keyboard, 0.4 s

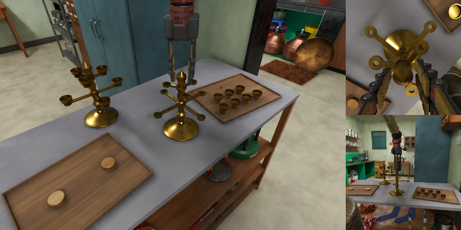R 21 316 592, 0 100 0, 99 0 -15, 41. Camera 1348, -1 63 78, 100 2 0

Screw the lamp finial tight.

> w1 q1 x40
